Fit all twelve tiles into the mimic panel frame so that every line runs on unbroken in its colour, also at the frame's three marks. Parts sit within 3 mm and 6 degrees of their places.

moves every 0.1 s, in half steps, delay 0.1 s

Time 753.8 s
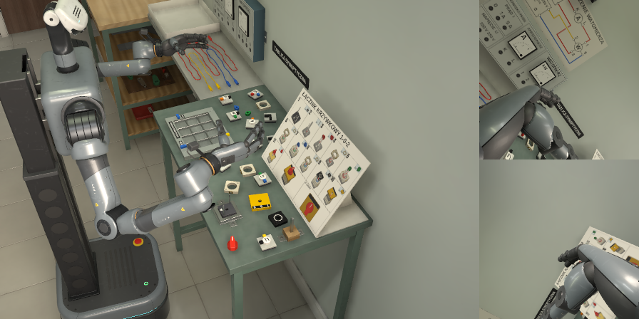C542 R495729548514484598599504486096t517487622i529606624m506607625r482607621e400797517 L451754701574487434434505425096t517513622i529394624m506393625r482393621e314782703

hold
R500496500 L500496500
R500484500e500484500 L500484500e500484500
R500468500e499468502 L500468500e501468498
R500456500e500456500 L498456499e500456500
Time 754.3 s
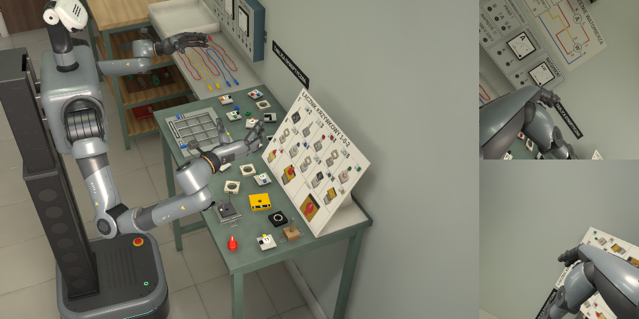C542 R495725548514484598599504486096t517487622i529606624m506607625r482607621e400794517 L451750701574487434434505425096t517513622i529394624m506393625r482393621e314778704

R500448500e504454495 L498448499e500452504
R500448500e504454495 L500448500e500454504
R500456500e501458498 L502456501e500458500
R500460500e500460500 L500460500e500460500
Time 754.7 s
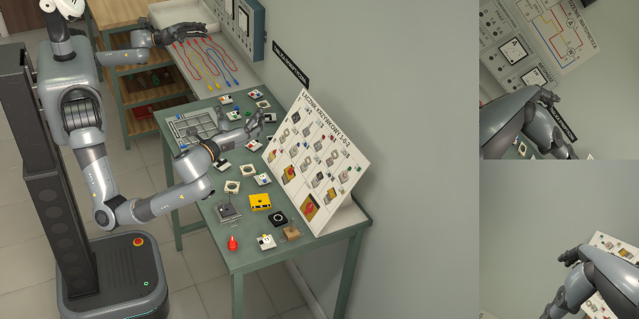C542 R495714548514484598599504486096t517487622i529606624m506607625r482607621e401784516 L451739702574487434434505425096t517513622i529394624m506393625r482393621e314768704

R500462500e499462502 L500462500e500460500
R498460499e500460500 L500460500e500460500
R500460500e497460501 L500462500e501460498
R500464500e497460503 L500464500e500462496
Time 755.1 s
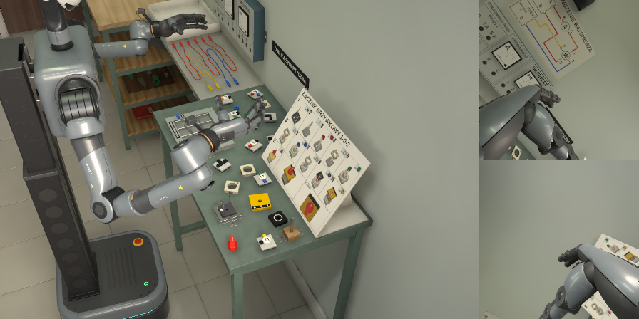C542 R495707548514484598599504486096t517487622i529606624m506607625r482607621e401777516 L451731701574487434434505425096t517513622i529394624m506393625r482393621e314762704

R500474500e493466506 L500472500e499466493
R500486500e496480505 L500486500e498480495
Le499494497
R500500500
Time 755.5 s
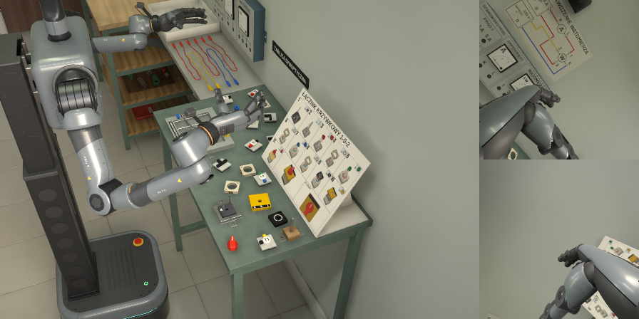C542 R495702548514484598599504486096t517487622i529606624m506607625r482607621e400770517 L451727701574487434434505425096t517513622i529394624m506393625r482393621e314755703

hold
hold
hold
B500500492
B500500476
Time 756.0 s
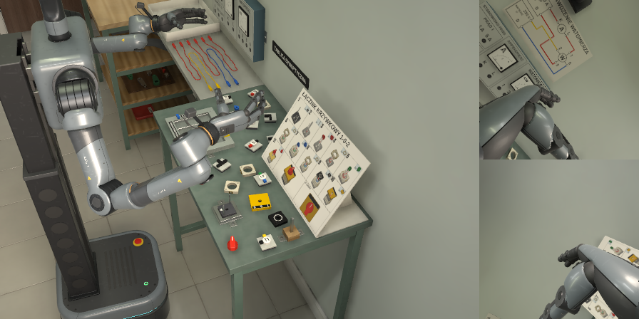C542 R495702548514484598599504486096t517487622i529606624m506607625r482607621e400770517 L451727701574487434434505425096t517513622i529394624m506393625r482393621e315755704

R499500497 B500500456
L502498496 B500500442
R499500493 B500500439
L500498496 B500500444
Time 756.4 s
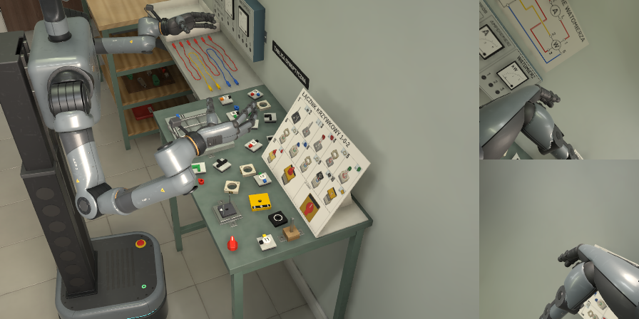C542 R488702532525484596597504475096t517487622i529606624m506607625r482607621e390770512 L462727690566487426426504433096t517513622i529394623m506393625r482393621e326755707

B500500456
R500498504 B500500473
R502498505
R504500506 L499502506
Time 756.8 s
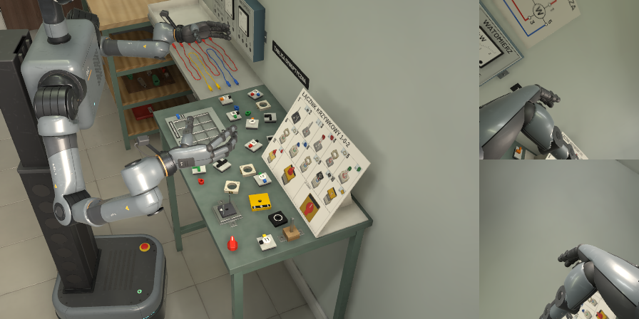C542 R477702513538484591592504462096t517487622i529606624m506607625r482607621e377770507 L473727672555487418417505444096t517513622i529394623m506393625r482393621e341755709

hold
L499500502
hold
hold
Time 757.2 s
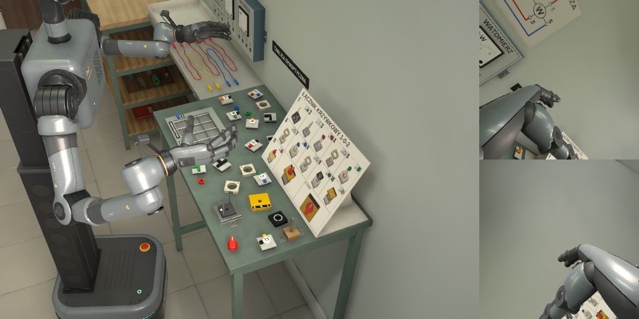C542 R478702515538484591593504463096t517487622i529606624m506607625r482607621e378770508 L473727674556487418418505443096t517513622i529394623m506393625r482393621e340755709

hold
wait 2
Rm500496500
Rm500476498r501485501
Rm500449481r504457493
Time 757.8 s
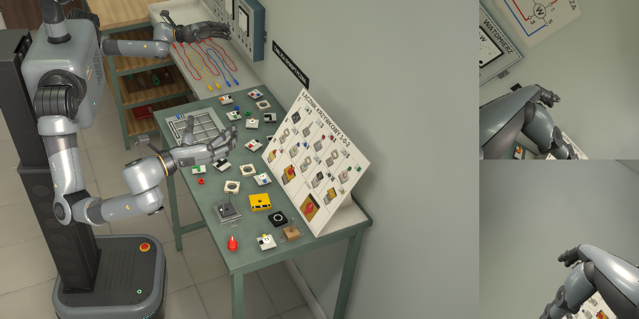C542 R478702514538484591593504463096t517487622i529606624m506605625r482607621e378770508 L472727674556487418418505443096t517513622i529394623m506393625r482393621e340755709

Ri500499500m500444457r505437466
Rm500463456r503449449
Rm500485472r501475456
Rm500497491
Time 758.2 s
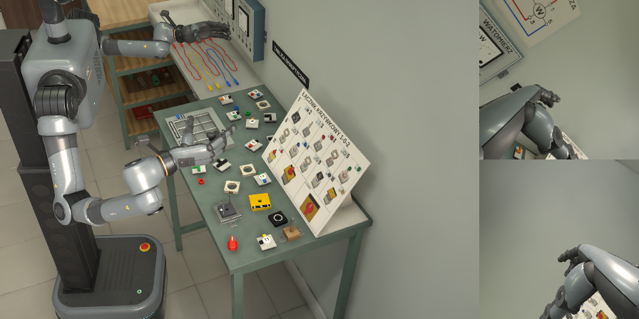C542 R478702514538484591593504463072t517487622i529605624m506547588r487544592e378770508 L473727674556487418418505443096t517513622i529394623m506393625r482393621e340755709

Rm500499495r500500491
hold
R501500503
R503498508502498501500
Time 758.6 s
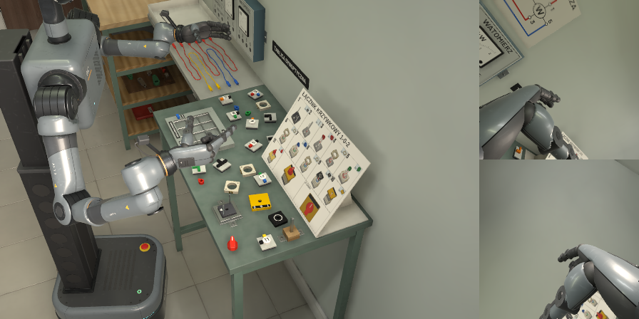C542 R478702514538484591593504462071t517487622i529605624m506544576r487540567e378770508 L473727674556487418418505443096t517513622i529394623m506393625r482393621e340755709

R506498516504494500500 L499500502
R510498522508492502500e503498497
R513498530510490502500e501496494
R513498539512486503500e505496494
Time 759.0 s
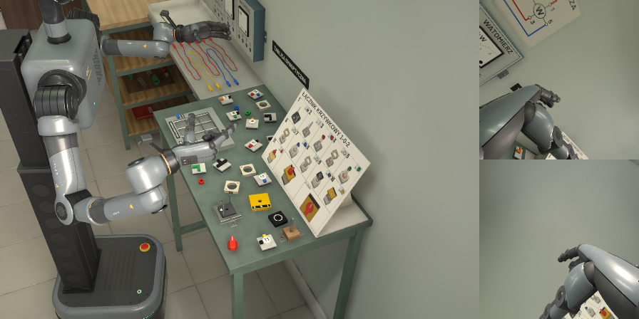C542 R479702517534481592594506466071t517487622i529605624m506544575r487540567e379770508 L472727674556487418418505443096t517513622i529394623m506393625r482393621e340755709

R515498549515484505500e509496495
R519500555518482508500e511496496
R520500562522480510500e511494496
R520504567523478513500e511494494 L501500498
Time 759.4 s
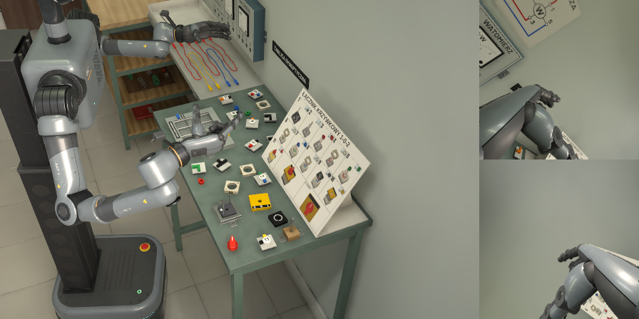C542 R482701527524472593597513479071t517487622i529605624m506544575r487540567e381769507 L472727674556487418418505443096t517513622i529394623m506393625r482393621e340755709

R520510571526476516500e511494494
R521514578527474522500e512492492
R521520583528474524500e514492493
R520530584529474529500e514492493
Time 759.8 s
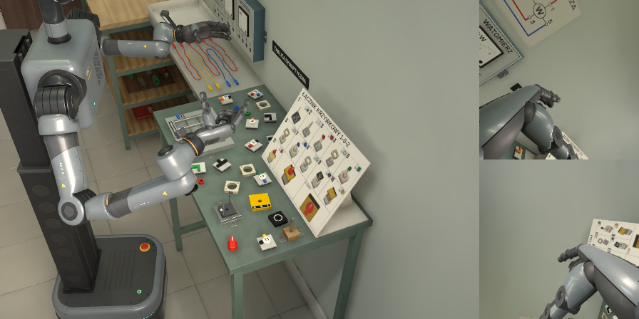C542 R486702543512456589596527501071t517487622i529605624m506544575r487540567e383768505 L473727674556487418418505443096t517513622i529394623m506393625r482393621e340755709

R521540589530474536500e512490492
R520548591530474540500e513488491
R517562592528476544500e513490491
R514578593527476552500e511490490
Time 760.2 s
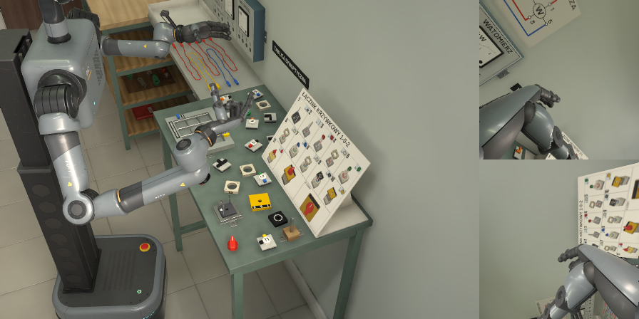C542 R490710562508439579584547528071t517487622i529605624m506544575r487540567e387766504 L473727674556487418418505443096t517513622i529394623m506393625r482393621e340755709

R510592593526478558500e512488488
R504608590522482563500e510486487
R498624585520486567500e510486487
R494632574520490571500e513484486
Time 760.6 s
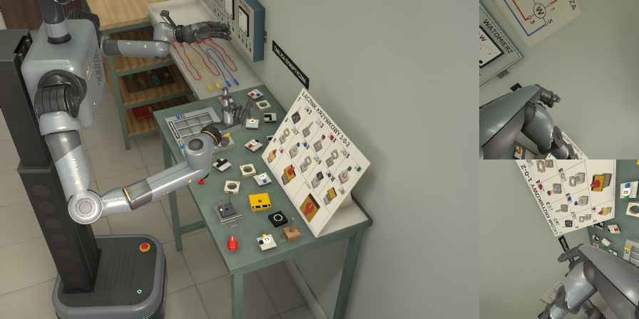C542 R494730582524431568551569551071t517487622i529605624m506544575r487540567e389764502 L473727674556487418418504443096t517513622i529394623m506393625r482393621e340755709

R498632561519498577500e517480486
R510608540521508574500e524478487
R526572516519516564500e529478489
R536542503517518554500e533478491
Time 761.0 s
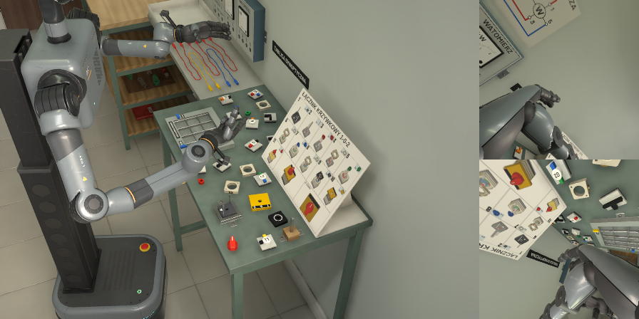C542 R495757595558443558510575565071t517487622i529605624m506544575r487540567e393761500 L472727674556487418418505443096t517513622i529394623m506393625r482393621e340755709

R538522498513518548500
R533520500508516545500
R527520504506514545500e530482501
R520528509503510546500e529486505
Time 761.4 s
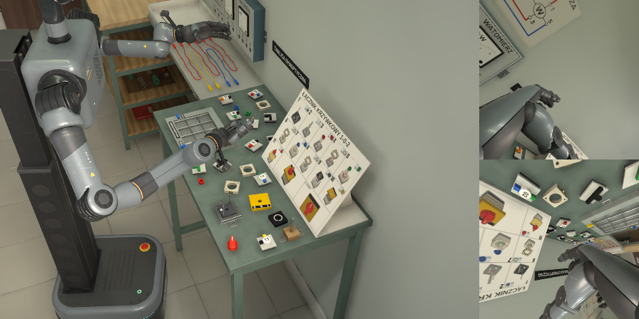C542 R504765595583465544491569572071t517487622i529605624m506544575r487540567e400756499 L473727674556487418418505443096t517513622i529394623m506393625r482393621e340755709

R505540518497504549500e532484506
R493552519491502553500e534484507 L499500502
R482560520487498558500e537482511
R470566517483494560500e539482511
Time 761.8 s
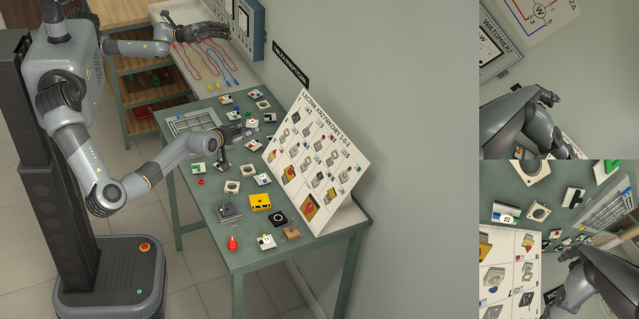C542 R506775598592498540470563572071t517487622i529605624m506544575r487540567e406753501 L472727674556487418418505443096t517513622i529394623m506393625r482393621e340755709

R457566511479490561500e538482513
R446560508476486562500e538482518
R438548505477482560500e537482519
R436536501477480555500e535482519
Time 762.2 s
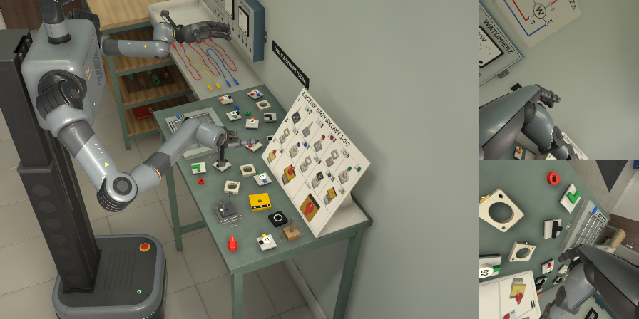C542 R496791601579543543439552559071t517487622i529605624m506544575r487540567e414750503 L472727674556487418418505443096t517513622i529394623m506393625r482393621e340755709

R433522498478478552500e535484520
R434510496480478548500
R434498494482476544500
R438490491486474540500
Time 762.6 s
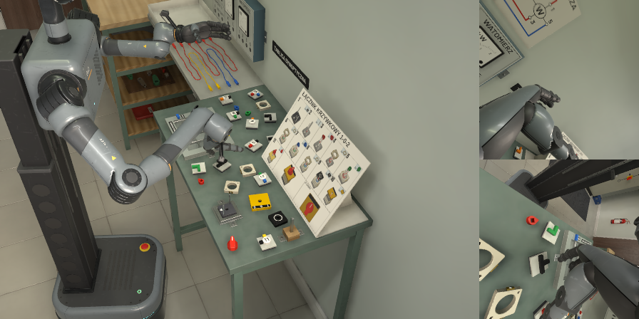C542 R480797601549575544414532540071t517487622i529605624m506544575r487540567e421746507 L472727674556487418418505443096t517513622i529394623m506393625r482393621e340755709

R445484490488476536500
R450480488488476532500
R457478489491478529500
R463478489493480525500
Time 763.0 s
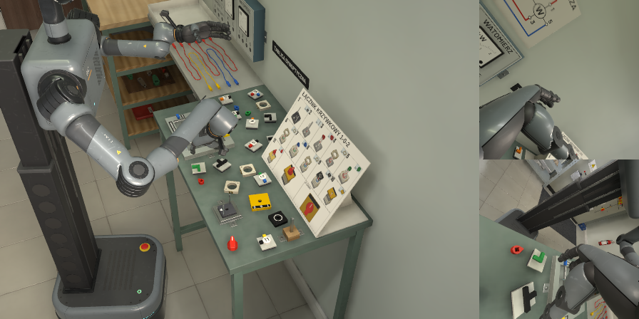C542 R466794598518589542403511520071t517487622i529605624m506544575r487540567e426743510 L472727674556487418418505443096t517513622i529394623m506393625r482393621e340755709

R469480490493482519500
R476480491495484515500
R480484491496488514500
R485488493498490510500
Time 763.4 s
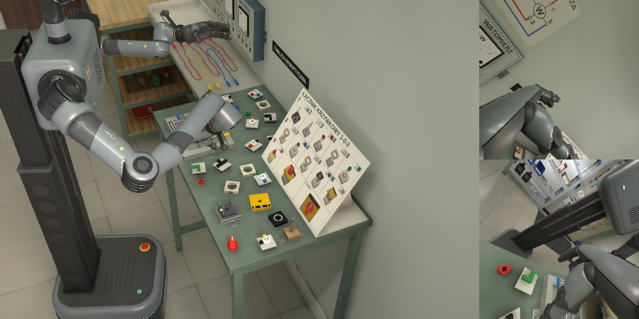C542 R459790596498592540400496505071t517487622i529605624m506544575r487540567e428741513 L472727674556487418418505443096t517513622i529394623m506393625r482393621e340755709

R493492497499494506500
hold
R498498499
hold
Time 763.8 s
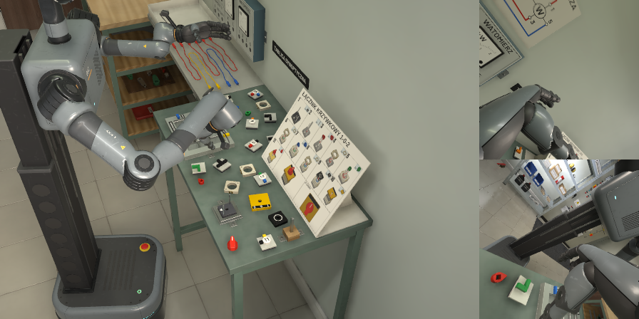C542 R456788595492592538400491501071t517487622i529605624m506544575r487540567e429741514 L472727674556487418418505443096t517513622i529394623m506393625r482393621e340755709

R500500500
hold
R500502500t500505502i499490502
R499506502t500511502i499484500
R497512501i499485498
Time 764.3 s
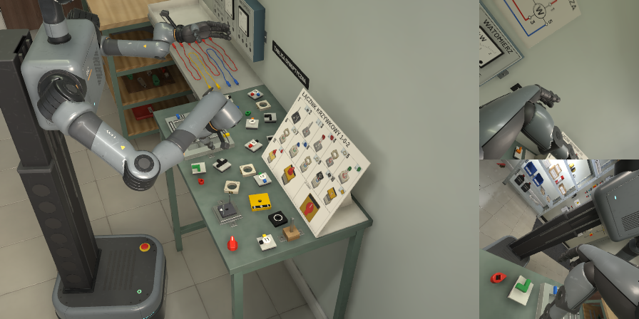C542 R456788595492592538400491501070t517488622i529603624m506544575r487540567e429741513 L472727674556487418418505443096t517513622i529394623m506393625r482393621e340755709

R497516501t500510500i499488492
R499522502501498503500t500509496i499489486
R499532502t500510491i499489487
R497538501500500500500t500512486i499489492
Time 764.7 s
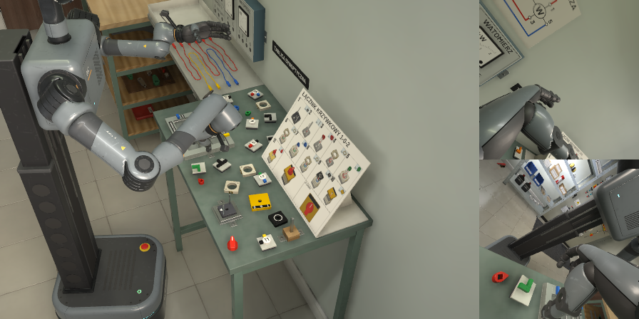C542 R456791595491592539400490500046t517501623i527583617m506544575r487540567e429742514 L472727674556487418418505443096t517513622i529394623m506393625r482393621e340755709

R498540499t500512487i500496497
R498540499t500511491i500497499
R500540500t500502501i500496499m500500499r500501499
R500534500t501509499i499488496m500500497r500500498
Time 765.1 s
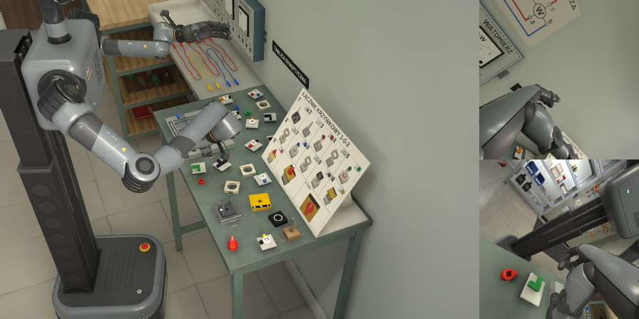C542 R456801595491592539401490500025t517518608i526574609m506544575r487540567e427746517 L472727674556487418418505443096t517513622i529394623m506393625r482393621e340755709

R500526500t500502499i500498500m500500499r500500499
R500520500t501511495i500494498m500499498r500500498
R500514500t500499499i501506503m500500502r500500501
R500510500
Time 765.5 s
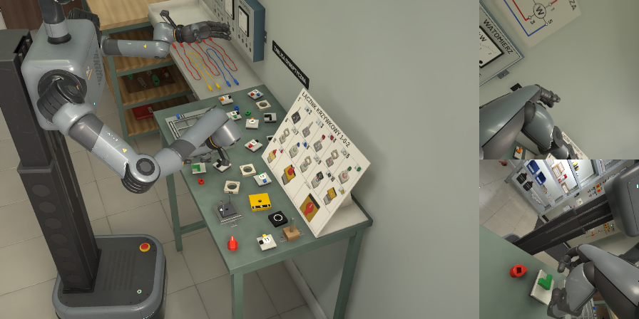C542 R456806595491592539401490500017t518522608i526568607m506544574r487540566e427747518 L473727674556487418418505443096t517513622i529394623m506393625r482393621e340755709

Rt499495501i500506502
hold
hold
hold
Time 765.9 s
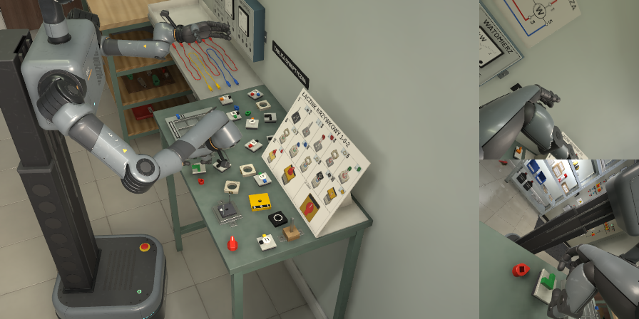C542 R456808595491592539401490500022t517520608i526572609m506544575r487540567e427748518 L472727674556487418418505443096t517513622i529394623m506393625r482393621e340755709

R498502499500498500500
R498508499
R498514499
R500518500
R500516500
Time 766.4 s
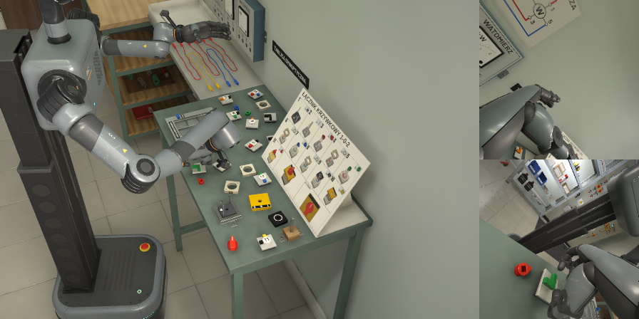C542 R455809595491592539401490499022t517520608i526572609m506544575r487540567e427748518 L472727674556487418418505443096t517513622i529394623m506393625r482393621e340755709

R498510499
R498504499
hold
Rt501503500i500497500
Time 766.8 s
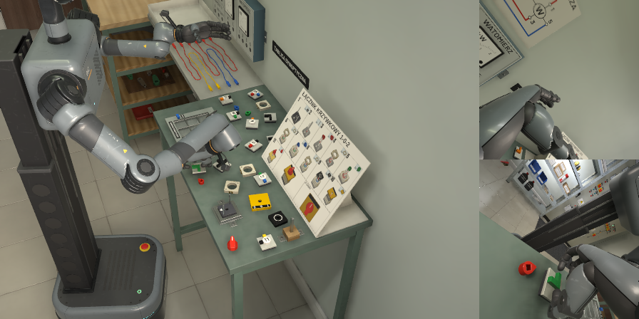C542 R455812595491592539400490499022t517520607i526572609m506544575r487540567e426749519 L472727674556487418418505443096t517513622i529394623m506393625r482393621e340755709

Rt500505500i499495500
Ri499495500
Ri499495500
Rt500502500i499495500
Ri499495500
